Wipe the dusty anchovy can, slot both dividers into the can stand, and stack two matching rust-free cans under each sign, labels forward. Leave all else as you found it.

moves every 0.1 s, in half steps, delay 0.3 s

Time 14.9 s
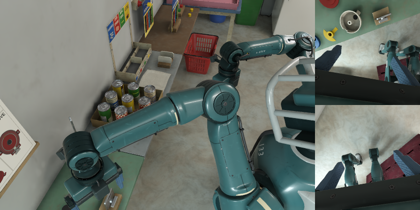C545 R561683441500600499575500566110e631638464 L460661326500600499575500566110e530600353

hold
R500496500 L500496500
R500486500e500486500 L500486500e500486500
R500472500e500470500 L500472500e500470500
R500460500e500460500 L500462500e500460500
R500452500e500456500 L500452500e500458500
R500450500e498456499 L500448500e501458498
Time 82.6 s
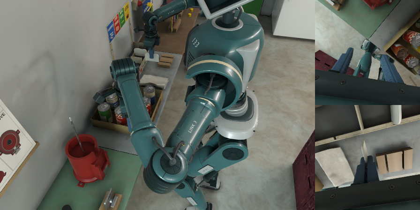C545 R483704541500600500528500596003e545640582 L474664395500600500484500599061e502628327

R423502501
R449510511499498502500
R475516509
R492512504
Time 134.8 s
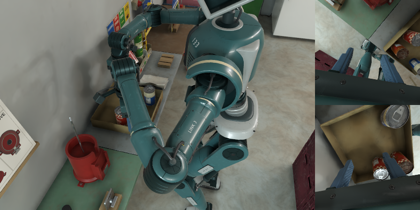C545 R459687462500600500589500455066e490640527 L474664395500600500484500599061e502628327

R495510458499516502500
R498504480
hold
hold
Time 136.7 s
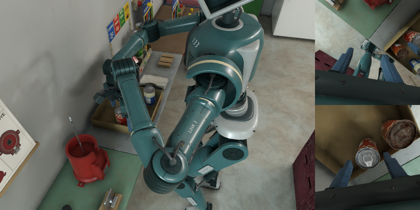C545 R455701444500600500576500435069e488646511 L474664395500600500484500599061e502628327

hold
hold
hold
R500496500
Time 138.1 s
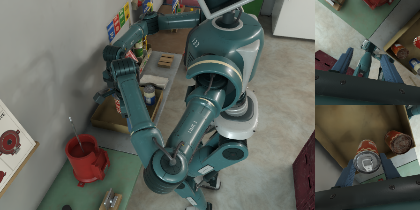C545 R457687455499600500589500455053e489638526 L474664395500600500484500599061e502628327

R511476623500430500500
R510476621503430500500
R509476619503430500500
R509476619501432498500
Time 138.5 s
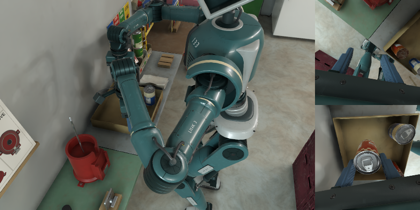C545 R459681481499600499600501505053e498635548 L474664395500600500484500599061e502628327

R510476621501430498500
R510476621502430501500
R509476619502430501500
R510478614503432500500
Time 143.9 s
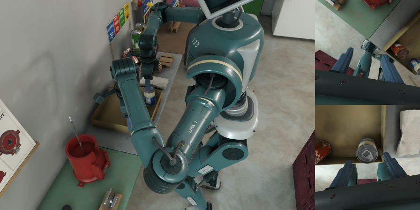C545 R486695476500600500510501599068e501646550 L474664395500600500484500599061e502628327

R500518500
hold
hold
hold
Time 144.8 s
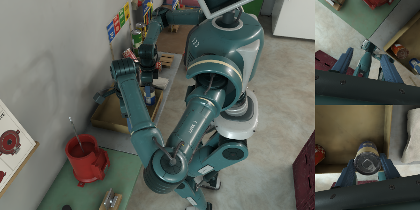C545 R486704476500600500510500599053e502649550 L474664395500600500484500599061e502628327

R492436517500508500500
R481434534500514500500
R471440554500522500500
R458450577500532500500
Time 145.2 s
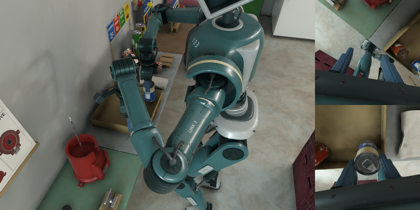C545 R485693478500600500513500599053e501644551 L474664395500600500484500599061e502628327

R448456594500542500500
R446460600500544500500
R444458601500544500500
R446460600500544500500
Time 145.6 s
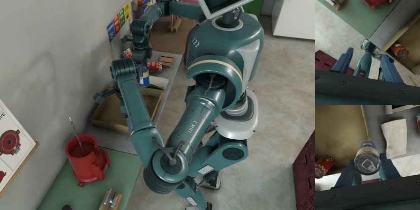C545 R476682494500600500536500593053e508637561 L474664395500600500484500599061e502628327

R447462598502542501500
R454472586502538501500
R463484567500532500500
R478506538500520500500
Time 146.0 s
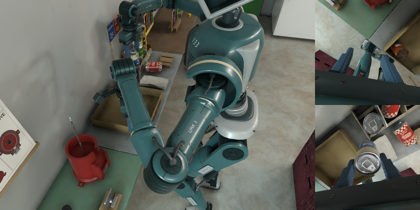C545 R464673516500600500565501576053e516633568 L474664395500600500484500599061e502628327

R492518517
R499516504502502501500
hold
hold
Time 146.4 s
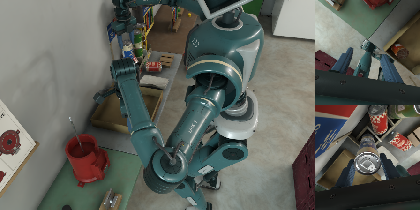C545 R459674526500600500576500565053e518633570 L474664395500600500484500599061e502628327

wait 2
R500510500
R499522502500502500500
R499518502
R500508500500500500510
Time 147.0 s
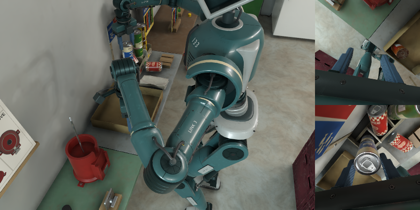C545 R459674526499600500576501565053e518634570 L474664395500600500484500599061e502628327

R500502500500500500505
hold
hold
hold
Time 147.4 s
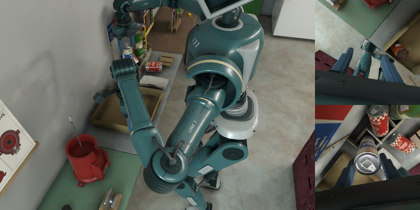C545 R459678526499600500577500564058e518635570 L474664395500600500484500599061e502628327

hold
R500486500
R501470498
R508454499
R526448500
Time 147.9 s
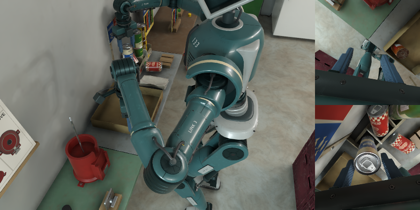C545 R459677526500600500577500564058e518634570 L474664395500600500484500599061e502628327

R556460500
R584474499
R602484499
R612488499
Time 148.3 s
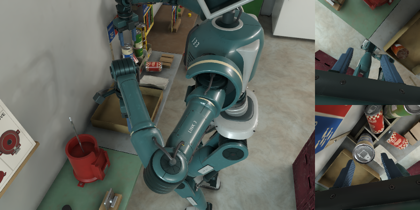C545 R465667526499600500577501564058e521631572 L474664395500600500484500599061e502628327

R617492500e577490532
R614492500e578490530
R602492499e573494524
R588494497e563492516
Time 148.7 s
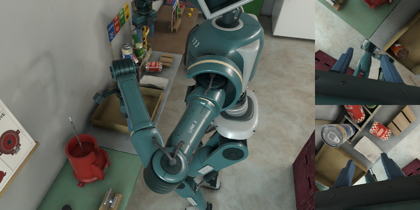C545 R489664526499600500577501564058e536629580 L474664395500600500484500599061e502628327

R565496497
R543496500
R520498500
R506500499
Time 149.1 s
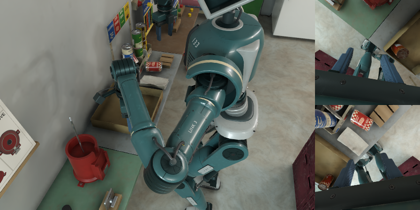C545 R508662526499600500577501564058e550628584 L474664395500600500484500599061e502628327

hold
hold
R496504502502488497503
R489510507505476496508
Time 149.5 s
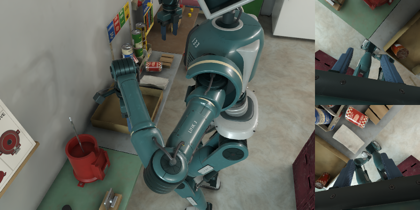C545 R511662526499600500577500564058e552627585 L474664395500600500484500599061e502628327

R479516511509460495500
R469522514513442493508
R462526516518430493500e457506490
R460528519521424496507e467488490
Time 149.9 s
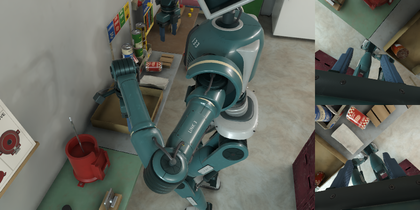C545 R508664527502600504564496577066e548629584 L474664395500600500484500599061e502628327

R457528520521422499500e476478492 L500500500
R454528520522422502507e481490492
R452528519521422506500
R451528518521422509507
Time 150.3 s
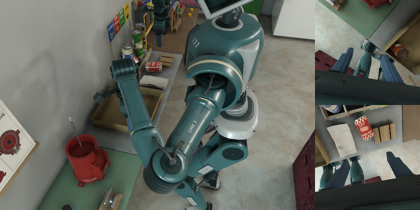C545 R499670531499598519513481597081e541627582 L474664395500600500484500599061e502628327

R452528516521426512500
R451528515519430515500
R452530516518444519500
R455534516520458523500
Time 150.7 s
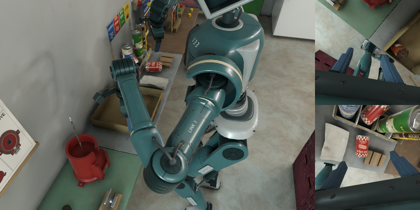C545 R488677535479593529459465584095e540629582 L474664395500600500484500599061e502628327

R454538517519468528500
R451540518518474532500
R461534515515482529500
R471524511510486523500
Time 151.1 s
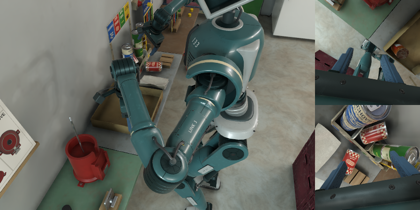C545 R478684539454583531441446559095e545634583 L474664395500600500484500599061e502628327

R484514505505492514500
hold
hold
hold
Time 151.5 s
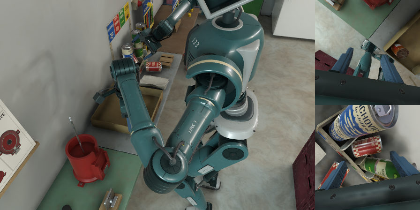C545 R471690541438572531445431547095e548638583 L474664395500600500484500599061e502628327

R494508505
R485518509
R483524509
R480524510
R480524510
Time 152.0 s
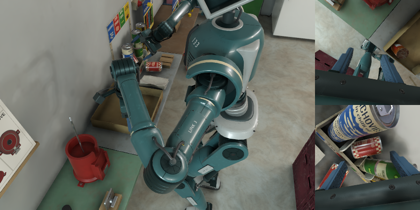C545 R470691542437571531445431548095e548638583 L474664395500600500484500599061e502628327

R480524510
R481524511
R481524511
R481522511
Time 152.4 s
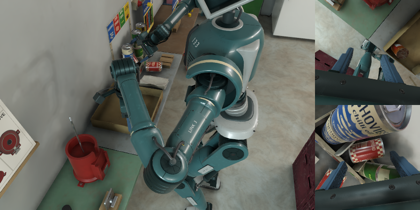C545 R466697544437572531445431548095e546640583 L474664395500600500484500599061e502628327

R483520509
R491512505
hold
hold
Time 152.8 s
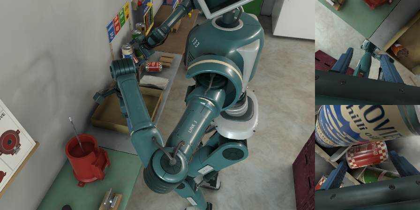C545 R461702546437571531445431548095e544642582 L474664395500600500484500599061e502628327

R500498500500500500485
hold
hold
hold
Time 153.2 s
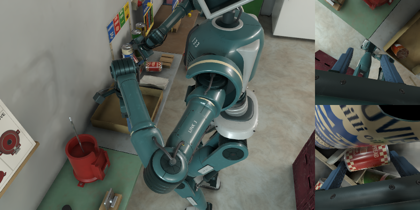C545 R461703547437571531445431548095e544642582 L474664395500600500484500599061e502628327

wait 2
R504488498500500500490
R507476498
R507468498
R508466499
